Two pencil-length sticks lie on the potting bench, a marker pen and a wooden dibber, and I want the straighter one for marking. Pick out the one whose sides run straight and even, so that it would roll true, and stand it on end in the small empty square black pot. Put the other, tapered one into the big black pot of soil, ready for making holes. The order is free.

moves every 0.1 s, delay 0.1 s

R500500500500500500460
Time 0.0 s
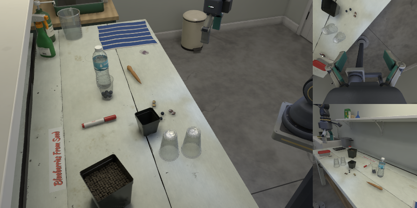C542 R547606450500600500547500588096e600530400

R497503502500501501460
R493508506501502502460
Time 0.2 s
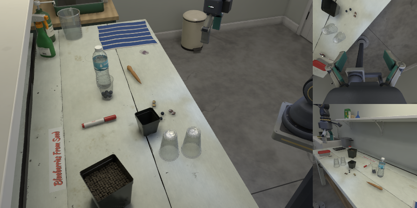C542 R547606451499600500548500588096e600531401

R485516513502504503500
R476524520503506505460
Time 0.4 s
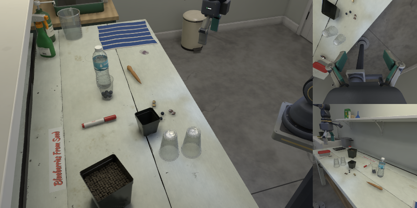C542 R542611454497600502552500586086e597531403

R471529524505507507460
R469531526506508507464
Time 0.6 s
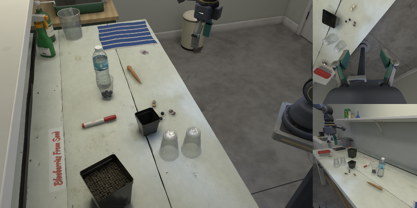C542 R536618460492599506556500583069e592534407

R468532527505508507500
R467532527506508508500
